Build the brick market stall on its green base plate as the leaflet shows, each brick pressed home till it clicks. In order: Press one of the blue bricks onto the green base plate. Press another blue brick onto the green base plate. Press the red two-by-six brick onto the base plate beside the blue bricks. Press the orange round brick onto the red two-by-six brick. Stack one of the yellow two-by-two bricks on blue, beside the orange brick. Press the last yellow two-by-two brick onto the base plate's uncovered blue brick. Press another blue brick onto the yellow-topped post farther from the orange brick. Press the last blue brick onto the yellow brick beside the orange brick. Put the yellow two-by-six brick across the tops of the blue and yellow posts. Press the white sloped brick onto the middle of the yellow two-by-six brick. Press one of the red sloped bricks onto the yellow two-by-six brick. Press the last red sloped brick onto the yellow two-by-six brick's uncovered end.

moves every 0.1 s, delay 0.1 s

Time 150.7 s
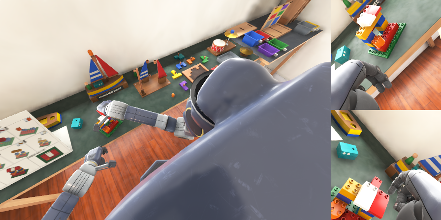C560 R426649327485598510418482555036t515513612i515584616m506544574r490541565l479539559e531627298 L428669272500600500539500408042t515482624i524425625m506424625r490459566l479461560e414603174

R459496525504502495500t500507499i501491499m500500498r500500499l500500499
R456502528505503495500t501512497i502487497m500500497r500500497l500500497e454472534
R458508529505503495500t501515496i502484496r500500497l501500497e455471525
R465517528505502496500t500492499i499507496m500500502r500500502l500500501e460474513
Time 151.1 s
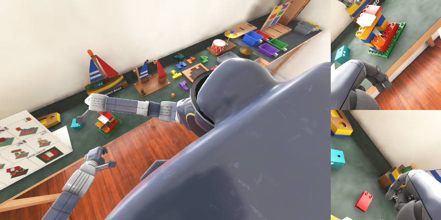C560 R408648338493598516419485557018t516524610i517570614m506544571r490541564l479539557e514617314 L428669272500600500539500408042t515482624i524425625m506424625r490459566l479461560e414602173

R474528524505502496500t500493498i499507495r500500502l500500502
R485535517t499486501i498514499
R493535509r500500501l500500501
R499531504501500500500i499505502
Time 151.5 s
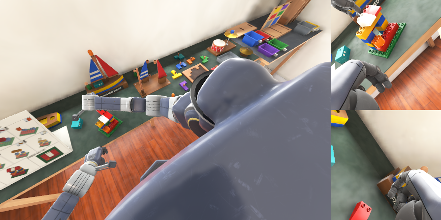C560 R398660348499598521420487558029t515517609i516577610m506544574r490540565l479539559e499608317 L428669272500600500539500408042t515482624i524425625m506424625r490459566l479461560e414603174

R502524501t500498501
R502515500
R502507500
hold
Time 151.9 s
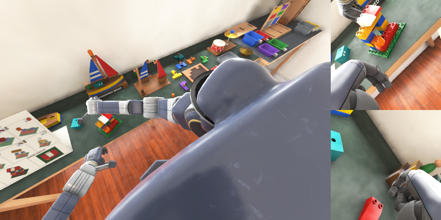C560 R397669348499598522420486558034t515513610i515581611m506544574r490540566l478539559e496608314 L428669272500600500539500408042t515482624i524425625m506424625r490459566l479461560e414603173

hold
hold
R501507499
R500515499
R500518500
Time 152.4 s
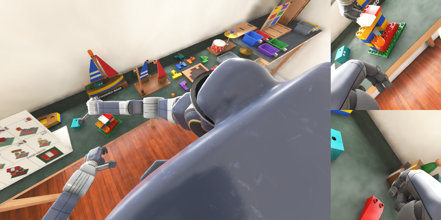C560 R397671348499598522420486558034t515513610i515581611m506544574r490540566l478539559e496608314 L428669272500600500539500408042t515482624i524425625m506424625r490459566l479461560e414603174

R501516500
R502512500
R501507499
hold
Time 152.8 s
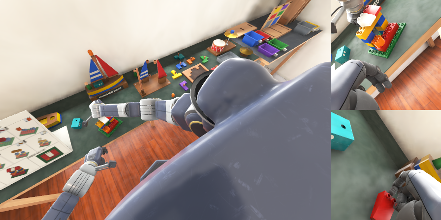C560 R397678348499598522420486558034t515513610i515581611m506544574r490540566l478539559e494607312 L428669272500600500539500408042t515482624i524425625m506424625r490459566l479461560e414603174

R502502500
hold
Rt502504497i501496496
Ri501495496
R501501500t501505497
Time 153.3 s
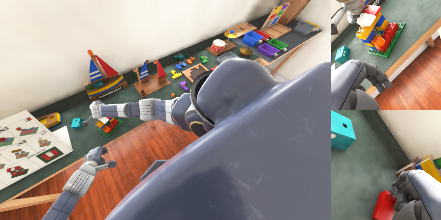C560 R397679348499598522420486558034t515513609i515581611m506544574r490540566l478539559e493607312 L428669272500600500539500408042t515482624i524425625m506424625r490459566l479461560e414603174

Rt500502499i500501500
Rt500504500i501496499m500500499r500500499l500500499
Rt500509499i501490497m500500497r500500497l501500497
R502497500t501513498i502485496
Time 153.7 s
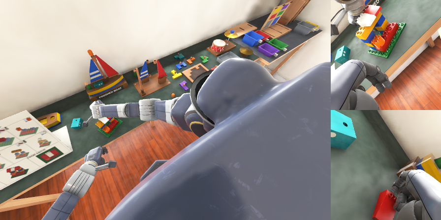C560 R397679348499598522420486558028t516517607i516578608m506544574r490540566l478539559e493607311 L428669272500600500539500408042t515482624i524425625m506424625r490459566l479461560e414603174

R501489500t501513497i502487496m500500497r500500497
R501480499t502516495i502486496m500500497r500500497l501501498
R502468498t502517494m500500497l501500498
R503460495499500499500m500500497r500500497l500500498e509500511
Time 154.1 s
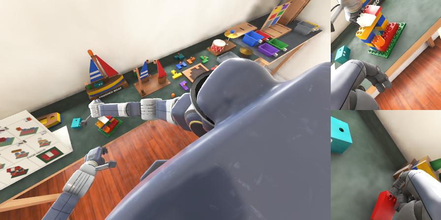C560 R397675348499598522420486558027t516518608i516575607m506544570r490540562l479539556e495608313 L428669272500600500539500408042t515482624i524425625m506424625r490459566l479461560e414603174

R507456488498499498500m500500497r500500497l500500498e509500511
R511455479498499497500
R517462468497499496500t500516494m500500497r500501497l500501498
R521471461497499496500
